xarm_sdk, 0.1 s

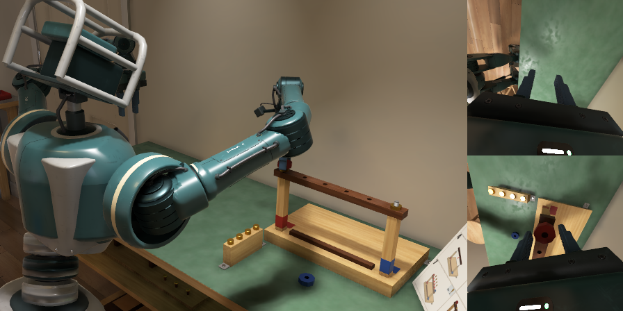R 571 -147 251, 0 0 -100, 90 43 0, 52. L 400 331 335, -1 1 -100, 100 -2 -1, 39. Base. Camera -477 -886 764, 70 62 -36, 67 -74 2
right.set_servo_cartesian([571.5, -146.7, 250.8, -179.8, -0.1, 115.5])
right.set_gripper_position(401)
left.set_servo_cartesian([400.3, 330.5, 334.5, -179.7, -0.4, 88.7])
left.set_gripper_position(304)
base.move(0.0, 0.0, 0.0)

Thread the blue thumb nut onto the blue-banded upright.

right.set_servo_cartesian([571.4, -146.6, 263.4, -180.1, 0.1, 115.7])
base.move(0.0, 0.1, 0.0)
